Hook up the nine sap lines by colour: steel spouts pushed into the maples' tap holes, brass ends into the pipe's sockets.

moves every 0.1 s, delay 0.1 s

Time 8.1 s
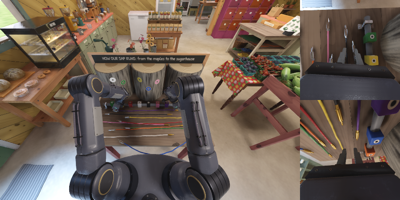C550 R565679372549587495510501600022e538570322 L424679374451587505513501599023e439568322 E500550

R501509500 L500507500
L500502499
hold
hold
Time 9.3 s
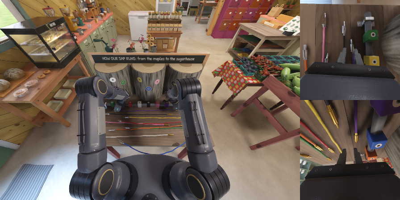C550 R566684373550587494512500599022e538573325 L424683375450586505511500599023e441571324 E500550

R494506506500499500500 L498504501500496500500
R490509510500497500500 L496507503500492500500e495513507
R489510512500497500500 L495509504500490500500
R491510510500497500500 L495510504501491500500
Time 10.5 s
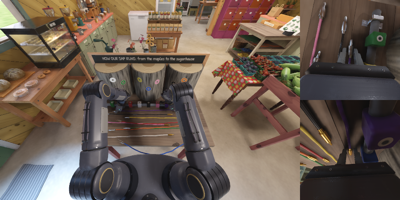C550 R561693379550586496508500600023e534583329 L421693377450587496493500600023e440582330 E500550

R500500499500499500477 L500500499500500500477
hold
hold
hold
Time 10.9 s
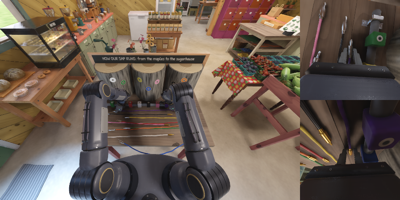C550 R561693379550586496507500600013e534583329 L421693377450587497493500600014e440582330 E500550

hold
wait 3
R500493498 L500493499
R500484498 L500484498
R500470497501501502500 L500471497500501500500
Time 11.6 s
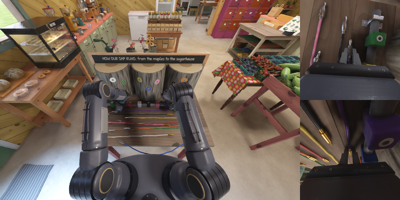C550 R561692379550586496507500600012e534583329 L421692377450587496493500600014e440581329 E500550

R500462492502502504500 L501462493500504500500
R498459483504504508500 L503458486500509500500
R496461475506505511500 L505458479500513500500
R494463471507506514500 L505459474500516500500e491460467
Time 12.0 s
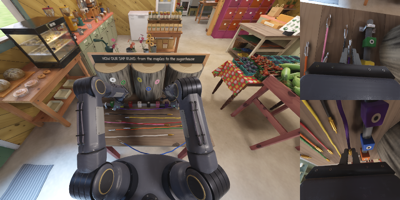C550 R560676374543590498511497599012e540564319 L422676373450587501502500600014e438565319 E500550

R493464469507506515500 L505461472500517500500e489462464
R495468472506506514500 L505466474500516500500e490468465
R495473476506505512500 L505470478500514500500
R497480482504504509500 L504478484500510500500
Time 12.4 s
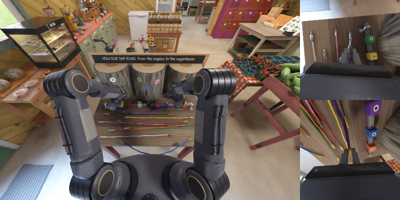C550 R557662363524597505521490597012e552548304 L424661363452587513526499597014e434550304 E500550

R497486488502503506500 L503486490500506500500
R499493494501501503500 L501493495499503500500
hold
hold
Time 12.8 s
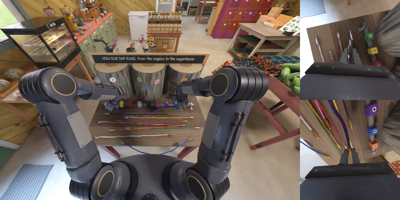C550 R556657359517598508524488596012e555545299 L425655360453587517534500594014e433547300 E500550

hold
hold
hold
B500494500
B499483500
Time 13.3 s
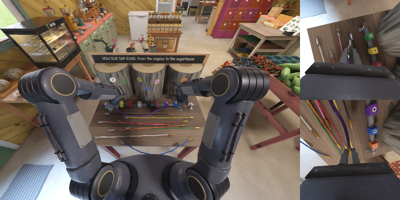C550 R556657359517598508524488596012e556544299 L425655360453587517534500594014e433547300 E500550

B498471500
B497460500
L503498498 B497450500
B496442500
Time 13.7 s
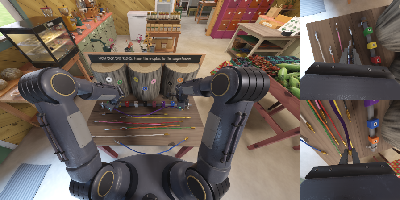C550 R557657359517598508524488596012e556545298 L426655360453587517534500594014e433547300 E500550

R501500499500500501500 B496437500
B496434500
B496433500
B496435499
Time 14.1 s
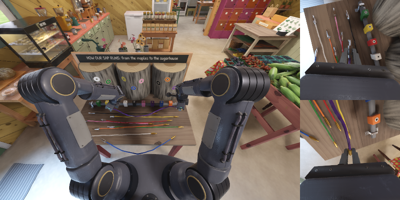C550 R556657359516598508524488596012e556545299 L425655359453587516534500594014e433547300 E500550

B496437499
B496444500
B497452500
R497498499 B498460500
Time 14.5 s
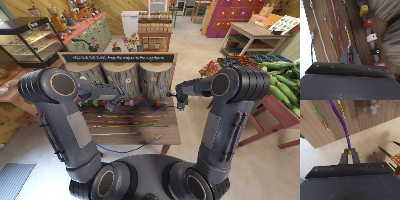C550 R556657359516598508524488596012e557545298 L425655359453587516534500594014e434547300 E500550

B498473500
B499485500
hold
hold
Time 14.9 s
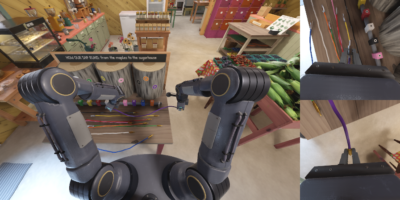C550 R556657359516598508524488596012e554544299 L424655359453587517533500594014e432547300 E500550

hold
hold
hold
R492499501501501502500 L499499501500502500500
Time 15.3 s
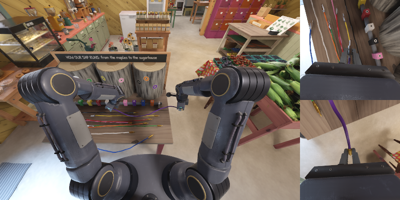C550 R556657359516598508524488596012e555544298 L425655359453587516534500594014e433547300 E500550

R482500504503503505500 L496499503500503500500
R470500508505505508500 L494498506499505499500
R461500511507507511500 L493497508499507499500
R452500513509508513500 L492497510499510499500
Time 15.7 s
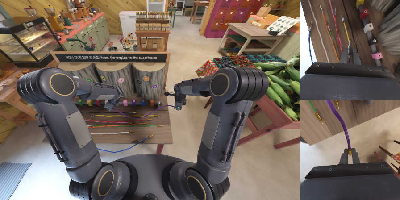C550 R547657361509599512530486594012e554545299 L423655361455587518539501592014e431547299 E500550

R449500514510509514500 L490497512499512499500
R448499515510509515500 L489496514499513499500
R448499516510509515500 L488496514499513499500
R449500516510509515500 L489496514499513498500
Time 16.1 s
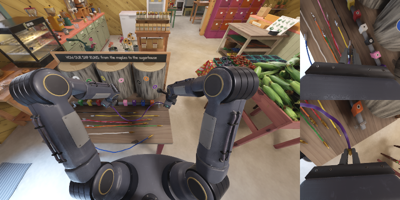C550 R526658368492596525546481587012e549546301 L419654367459588524554502584014e427548298 E500550

R449500516510509514500 L491497513499513498500
R450501518510508515500 L492496513500513499500
R452502519510506515500 L494496512500513499500
R456503519510505515500 L496495512500515499500
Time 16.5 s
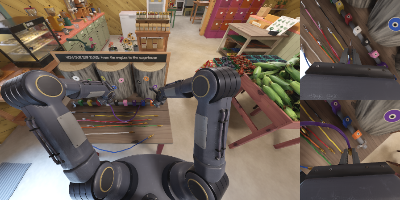C550 R507658375478590539558480579012e543548303 L415653372466589529567502574014e423549298 E500550

R460503518509504514500 L496495513501517499500
R463504518508504515500 L498495512501518499500
R465505518507503514500 L500494511501518500500
R465506519507502514500 L502493511501519500500
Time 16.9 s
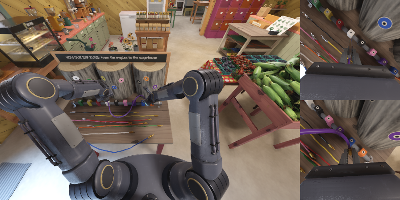C550 R488660384462576553568485571012e540557313 L414651379476589538585500553014e417550295 E500550

R466506519507502515500 L502494511502520500500
R468506518506502515500 L502494510502519500500
R468505518506502514500 L502494510502519500500
R472504516505502512500 L502494509501518500500
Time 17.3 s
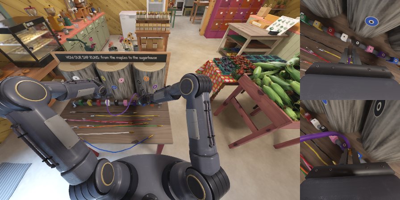C550 R475663391451564559572492569012e542567321 L414649383486589544595499531014e412551294 E500550

R477504513504501511500 L502495507501516500500
R484502509503501508500e501522512 L502495505501512500500
R490501505502501505500e498514507 L502497503501508500500
R494499501e498507503 L502498501
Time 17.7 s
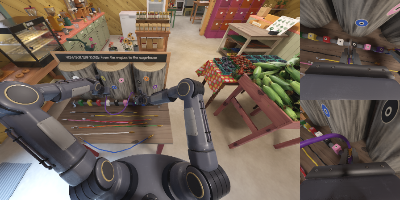C550 R465665397444552564575499566012e543578328 L414648386497588548600499508014e406554292 E500550

R499500500501500501500e500505502
Re500502501
hold
hold
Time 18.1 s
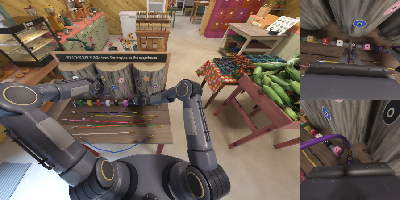C550 R463665398443550565575500566012e543580329 L415647387499588548600499505014e405555292 E500550

hold
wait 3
L502499499500501500500
hold
hold
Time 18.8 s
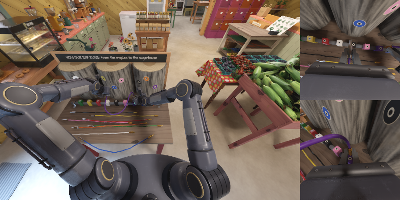C550 R463666398443550565575500566012e543580329 L415648387499588548600499504014e405555292 E500550

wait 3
R500505498
R499511497
R499514496
R499513497
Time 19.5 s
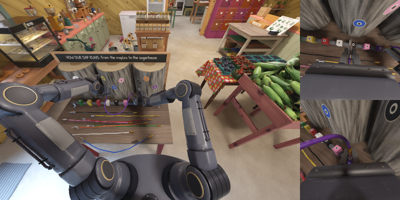C550 R463668398443550565575500566012e542582330 L415648387499588548600499504014e405555292 E500550

R500512498
R501511499
R502511498499500500500
R502510498498500499500
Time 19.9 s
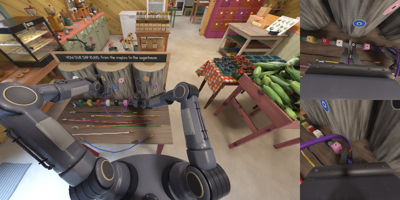C550 R462673397443550565575500566012e542586332 L415648387499588548600499504014e405555292 E500550

R501510497
hold
hold
R501505497498499499500
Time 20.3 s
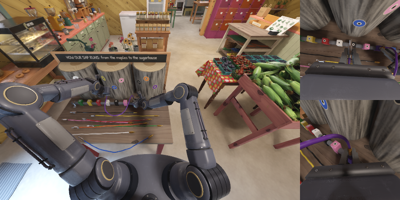C550 R462675398443550565575500566012e542588332 L415648387499588548600499504014e405555293 E500550

hold
hold
hold
R502509497
